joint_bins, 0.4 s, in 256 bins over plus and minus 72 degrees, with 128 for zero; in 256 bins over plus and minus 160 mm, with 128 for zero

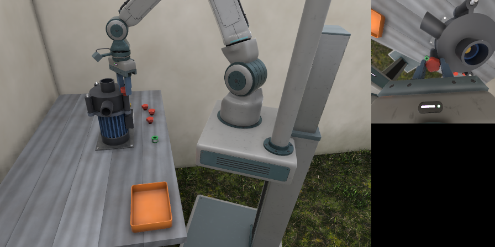R joints 24 23 39 114 -19 49 -37, 496 60 1021, 0 0 -100, 88 -47 0, 36. Torso joints 561. Base. Camera 30 814 1401, 24 -82 -52, -96 -29 2

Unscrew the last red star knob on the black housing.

145 135 151 128 113 133 53 61 128 128 128 128
